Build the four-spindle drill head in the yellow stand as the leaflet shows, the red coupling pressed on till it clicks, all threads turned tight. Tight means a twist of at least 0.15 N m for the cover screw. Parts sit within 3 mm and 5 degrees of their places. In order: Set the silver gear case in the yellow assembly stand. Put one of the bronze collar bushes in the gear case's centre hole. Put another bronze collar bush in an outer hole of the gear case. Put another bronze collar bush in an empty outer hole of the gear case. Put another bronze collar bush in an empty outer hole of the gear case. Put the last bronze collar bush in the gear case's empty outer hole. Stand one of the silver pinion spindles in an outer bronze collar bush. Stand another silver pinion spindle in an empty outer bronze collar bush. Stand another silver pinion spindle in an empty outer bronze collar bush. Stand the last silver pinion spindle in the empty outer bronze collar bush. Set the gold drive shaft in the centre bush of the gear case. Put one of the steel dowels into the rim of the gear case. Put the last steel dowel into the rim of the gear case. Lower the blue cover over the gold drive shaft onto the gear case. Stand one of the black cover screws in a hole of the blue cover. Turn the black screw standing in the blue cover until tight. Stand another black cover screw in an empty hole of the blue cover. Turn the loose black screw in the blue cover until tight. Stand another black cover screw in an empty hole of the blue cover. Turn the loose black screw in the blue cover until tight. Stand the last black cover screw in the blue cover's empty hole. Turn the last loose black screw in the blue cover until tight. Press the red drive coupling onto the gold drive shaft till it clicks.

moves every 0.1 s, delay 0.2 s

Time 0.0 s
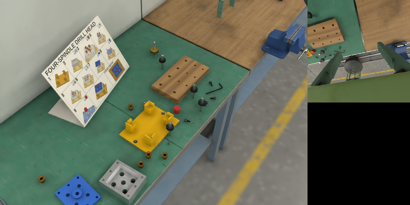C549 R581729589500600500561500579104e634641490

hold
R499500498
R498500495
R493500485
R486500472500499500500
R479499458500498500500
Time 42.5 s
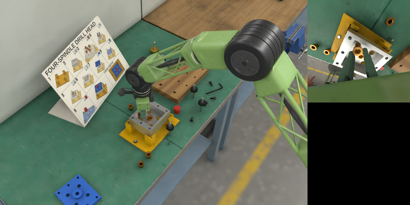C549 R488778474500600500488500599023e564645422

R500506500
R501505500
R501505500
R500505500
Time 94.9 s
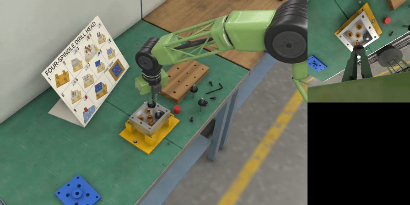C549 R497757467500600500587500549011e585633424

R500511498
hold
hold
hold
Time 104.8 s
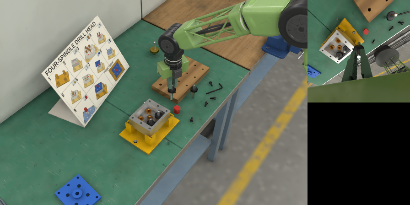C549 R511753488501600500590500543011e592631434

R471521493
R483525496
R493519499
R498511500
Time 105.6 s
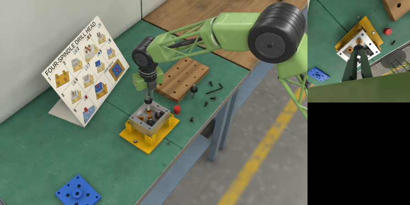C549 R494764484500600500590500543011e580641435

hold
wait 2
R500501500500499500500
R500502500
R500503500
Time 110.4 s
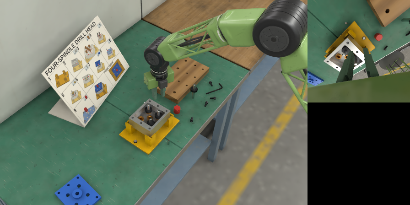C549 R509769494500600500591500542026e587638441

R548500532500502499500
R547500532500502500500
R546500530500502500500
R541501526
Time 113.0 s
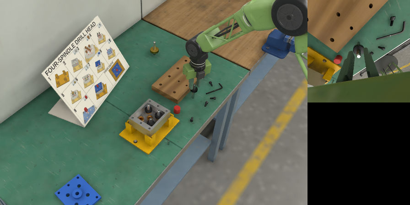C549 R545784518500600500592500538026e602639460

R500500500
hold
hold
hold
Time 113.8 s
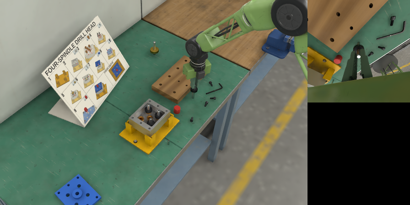C549 R545784518500600500592500538011e602639460

R484477488501499500500
R474464481501498500500
R464454473500498500500
R456451468499498500500
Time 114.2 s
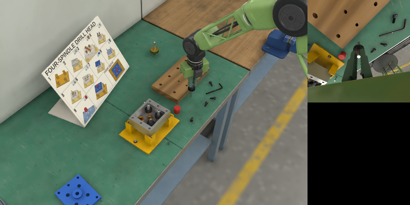C549 R538774513500600500592500540011e602635453

R452452465500497500500
R452455464500497500500
R453467464500497500500
R452481465500497500500
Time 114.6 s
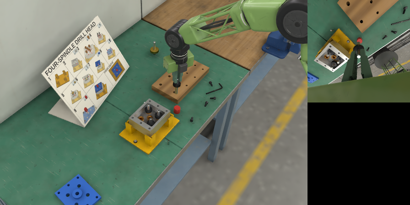C549 R518753498500600500590500543011e597630439

R452493465500497500500
R453502466
R458514469499498501500
R465524474499498501500
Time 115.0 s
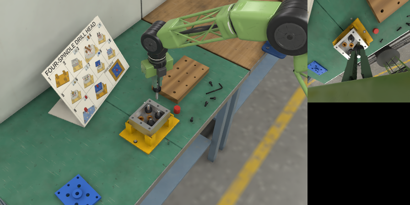C549 R497749482501600500589499546011e587634431

R476529483500498500500
R487529490500499500500
R495520496
R499510499
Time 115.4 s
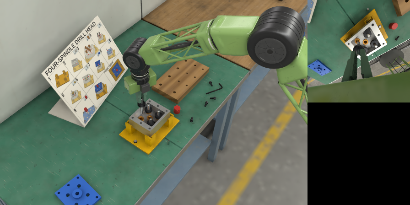C549 R486761473501600500587499549011e576641429

R501504500
hold
hold
hold
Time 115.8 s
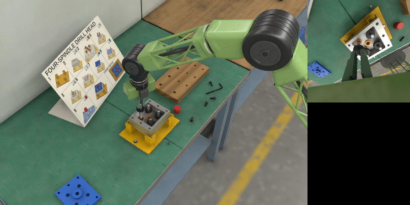C549 R486764473500600500587500549011e575642429

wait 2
R500500501
R500502501
R500504500
R500505500
R501505500
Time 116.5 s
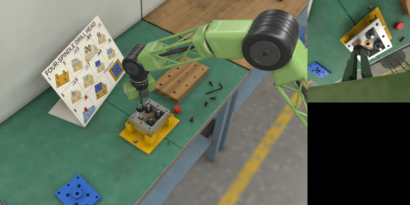C549 R486765473500600500587500549011e575643429

R501504500
R500504500
R500505500
R500505500
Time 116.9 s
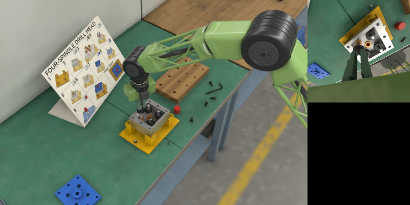C549 R486767473500600500587500549011e574644430

R500504500
R500504500
R500505500
R500505500
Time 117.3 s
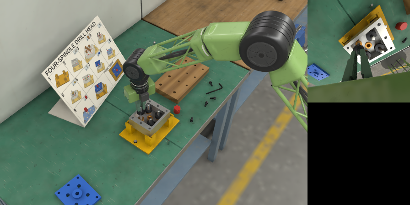C549 R486769473500600500587500549011e573644430

R500505500
R500504500
R500504500
R500505500
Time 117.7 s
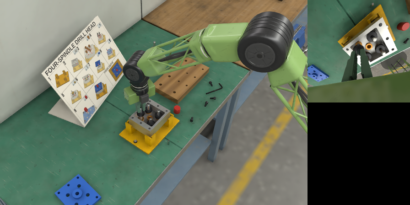C549 R486771473500600500587500549011e573645431

R500505500
R500505500
R500505500
R500505500
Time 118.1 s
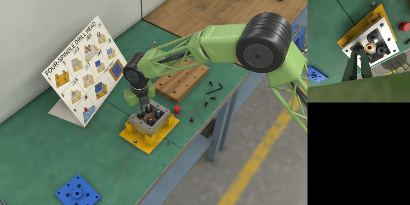C549 R486774473500600500587500549011e572646431

R500505500
R500504500
R500504500
R500504500
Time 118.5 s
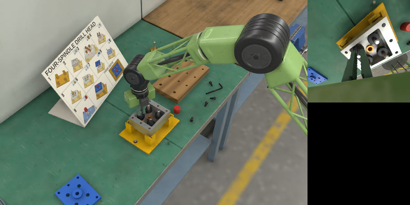C549 R486776473500600500587500549011e571647431

R500504500
R500503500
hold
hold
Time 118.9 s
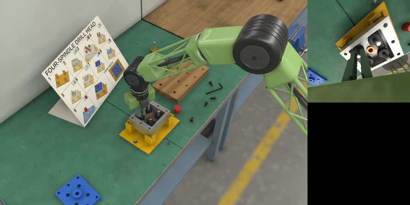C549 R486778473500600500587500549011e570648432

R500501500500500500510
R500501500500500500508
hold
hold
hold
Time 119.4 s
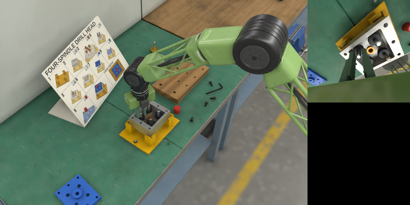C549 R486778473500600500587500549019e570648432

hold
R500498500
R500492500e500492500
R500484500e500483500
R500477500e501478500
R500474500e502477499
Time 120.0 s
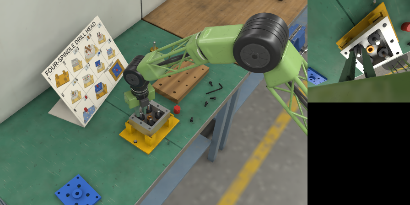C549 R486774473500600500587500549019e570644432

R500476500e502478499
R500480500e500480500
R500483500e499480500
R500481500e500479500
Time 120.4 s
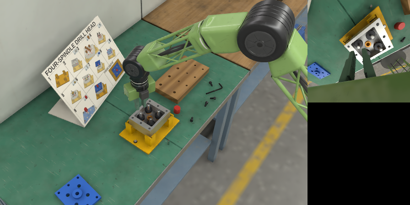C549 R486764473500600500587500549019e571635431

R500483500e499480500
R500490500e498487501
hold
hold
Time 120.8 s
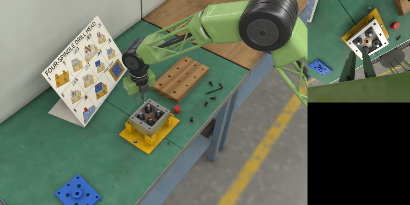C549 R486757473500600500587500549019e570627432

hold
hold
hold
hold
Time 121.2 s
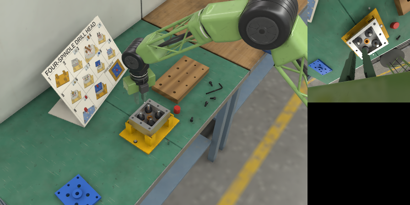C549 R486757473500600500587500549019e570627432

R500500500501500501500
hold
R500499500500500500500
hold
hold
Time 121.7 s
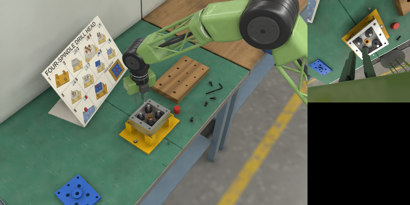C549 R486757473500600500587500549019e570627432

hold
B499493501
B498480502
B496466503
B494456504
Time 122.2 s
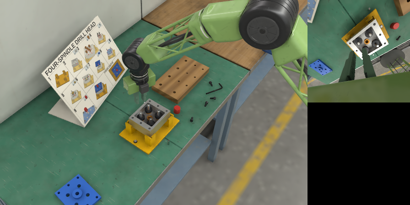C549 R487757474500600500587500549019e572627434

B493448505
B492445506
B492446506
B493451505
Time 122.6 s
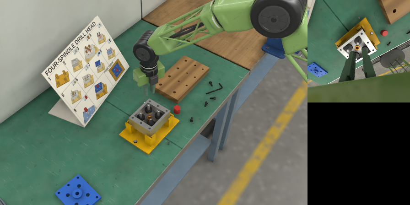C549 R498757488500600500587500550019e585627450

B493459504
B495470503
R500500499 B498483502
hold
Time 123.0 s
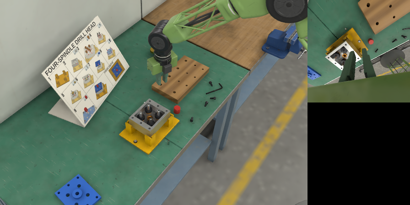C549 R510757501500600500586500551019e596627463

hold
hold
hold
hold
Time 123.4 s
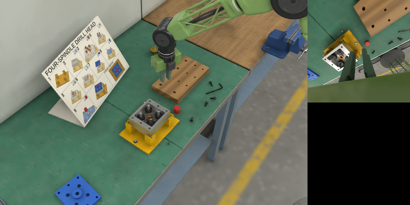C549 R511757503500600500586500552019e596627464

hold
R500500503
R499500509
R498500522
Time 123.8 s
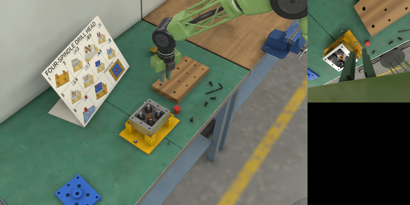C549 R511757503500600500586500552019e597627464

R496500535500501500507
R495501548
R494501557500501500500
R494500561500502500500
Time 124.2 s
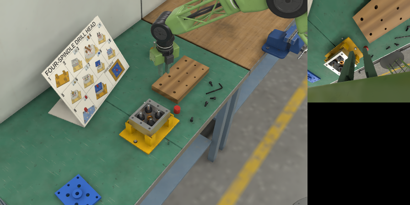C549 R509757518500600500586500551026e596632472

R494500561
R494501562500502500500
R493501562
R493501562501501500500
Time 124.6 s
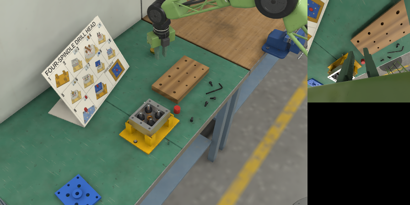C549 R506757545500600500587500548026e593645488

R494501562501501500500
R494503562500502501500
R493508560
R494518553501501500500
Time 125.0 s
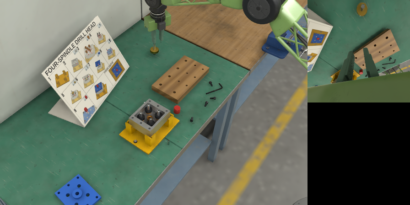C549 R503757569500600500588500547026e591658501

R495528545501501500500
R496533532
R498535519
R499525508
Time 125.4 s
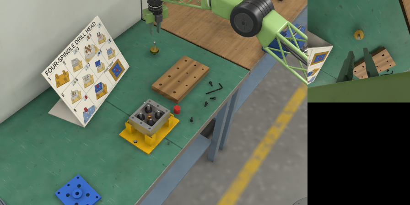C549 R501768593500600499589500545026e587689518

R499514503
R499505500
hold
hold
